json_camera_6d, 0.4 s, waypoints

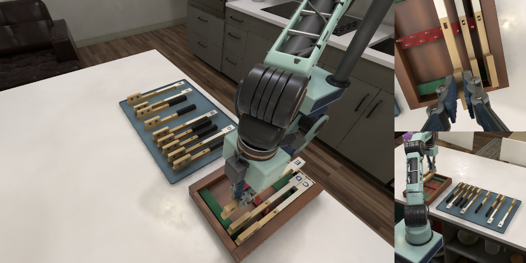R 99 148 461, 1 69 72, 56 59 -58, 11. Base. Camera 562, -1 -69 -72
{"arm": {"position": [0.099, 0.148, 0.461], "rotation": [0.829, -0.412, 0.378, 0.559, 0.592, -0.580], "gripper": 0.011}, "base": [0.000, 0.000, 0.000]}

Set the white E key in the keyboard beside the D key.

{"arm": {"position": [0.099, 0.163, 0.475], "rotation": [0.829, -0.413, 0.377, 0.559, 0.601, -0.571], "gripper": 0.000}, "base": [0.000, 0.000, 0.000]}
